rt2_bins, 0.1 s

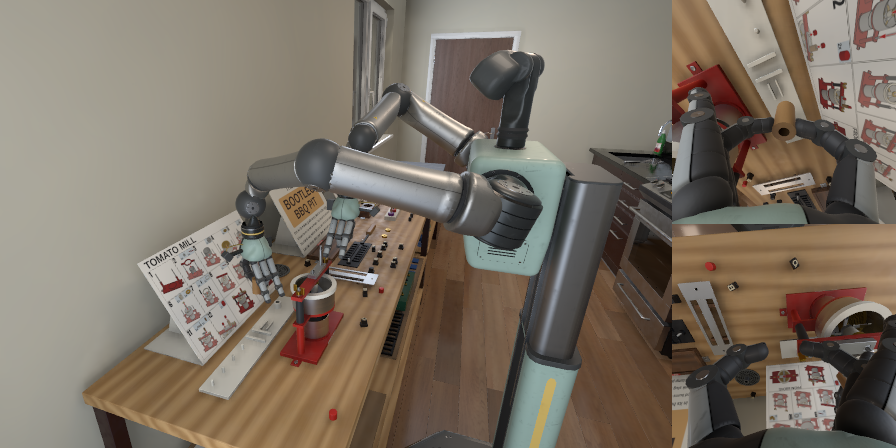R 451 16 232, 2 5 -100, -1 100 5, 32, tips 0 -26 129, 23 102 129, 0 24 131, -23 96 135. L 656 172 148, 0 1 -100, 90 -44 0, 17, tips 0 19 128, 23 -86 142, 0 -16 130, -23 -84 143. Base. Camera 156 950 676, 30 -88 -36, -95 -33 1

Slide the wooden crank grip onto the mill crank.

0 119 113 121 128 128 128 189 128 128 128 128 128 128 128 128 128 128 128 128 126 126 145 128 128 137 250 128 128 128 128 128 128 128 128 128 128 128 128 128 128 128
